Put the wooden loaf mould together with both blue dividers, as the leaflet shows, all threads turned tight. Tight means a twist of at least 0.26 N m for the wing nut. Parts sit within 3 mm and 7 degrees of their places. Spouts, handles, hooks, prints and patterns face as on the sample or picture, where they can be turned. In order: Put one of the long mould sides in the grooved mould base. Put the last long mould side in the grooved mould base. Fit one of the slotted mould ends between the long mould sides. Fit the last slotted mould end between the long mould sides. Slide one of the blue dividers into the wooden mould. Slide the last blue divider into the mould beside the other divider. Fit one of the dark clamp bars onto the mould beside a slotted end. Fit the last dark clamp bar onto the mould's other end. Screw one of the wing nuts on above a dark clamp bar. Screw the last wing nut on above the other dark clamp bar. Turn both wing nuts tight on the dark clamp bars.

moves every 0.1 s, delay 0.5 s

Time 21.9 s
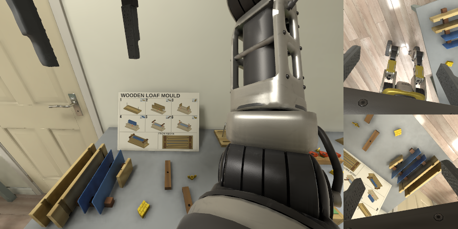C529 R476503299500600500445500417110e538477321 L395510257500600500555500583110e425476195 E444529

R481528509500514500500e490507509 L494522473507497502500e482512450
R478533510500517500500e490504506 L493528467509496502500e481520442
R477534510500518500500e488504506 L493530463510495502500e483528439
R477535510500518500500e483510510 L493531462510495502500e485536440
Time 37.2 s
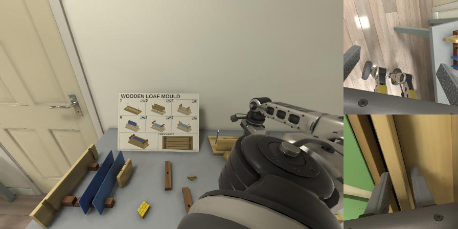C529 R592604366500600500503500600028e602540296 L387545217489594534542474587110e416514133 E444529

R480481495500495500508e501497499
R467490493500492500500e500499500
R456497491500490500500e499499503
R450500489500488500500e498500507
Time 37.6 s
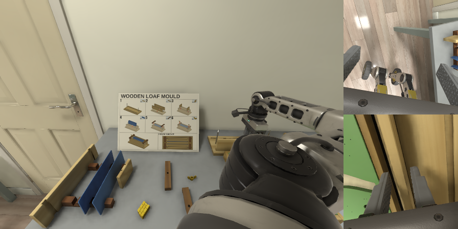C529 R591593366500600500502500600028e602536295 L387545217489594534542474587110e416514133 E444529

R449500488499487500500e496502512
R448500489499487501500
R448500489500488501500
R448500488500488500500
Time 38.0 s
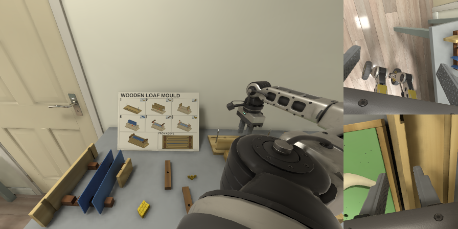C529 R577588363500600501491499600036e602535295 L387544217489593534542474587110e416514134 E444529

R448499489500487500500e489500527
R448500489500487501500e484503529
R448500489499488501500e481502533
R448500489499488500500e478500535
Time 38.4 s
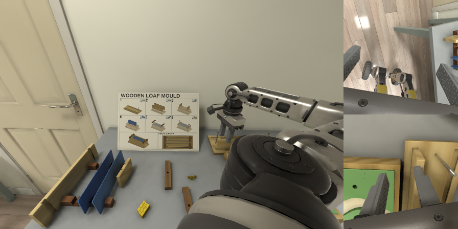C529 R555588358500600500472500596036e600535302 L387544217489594534542474587110e416514134 E444529

R448499489500487500500
R448499489500487501500
R449500488500487501500
R449500488500488500500
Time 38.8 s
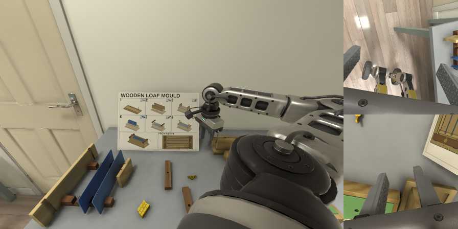C529 R531588353500600500454500589036e593535315 L387544217489594534542474587110e416514134 E444529

R448500489500488500500
R448500489500487501500
R448499489500487501500
R448499489500487500500
